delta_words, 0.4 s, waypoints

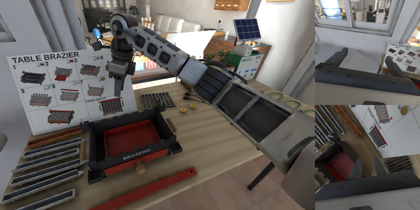R -141 256 427, -24 97 1, 2 -1 100, 35. L -511 -47 17, -53 29 80, 85 18 50, 110. Base. Head -22 37. Camera 420, 0 61 80, 100 0 0

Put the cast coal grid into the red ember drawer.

R right 45 down 22 away 54 cw 24 tipleft 2 L right 0 B500500500
